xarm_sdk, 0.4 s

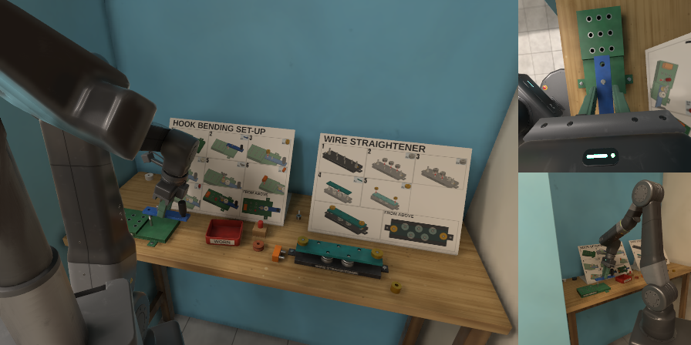R 405 -158 83, 21 27 -94, 79 -61 0, 27. Base. Camera -418 -97 659, 80 -35 -50, -39 -92 1
arm.set_servo_cartesian([405.4, -157.7, 83.4, 179.9, -20.3, 52.4])
arm.set_gripper_position(212)
base.move(0.0, 0.0, 0.0)

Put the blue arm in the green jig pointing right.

arm.set_servo_cartesian([406.9, -157.8, 81.9, 179.9, -19.9, 52.9])
arm.set_gripper_position(4)
base.move(0.1, 0.1, 0.0)
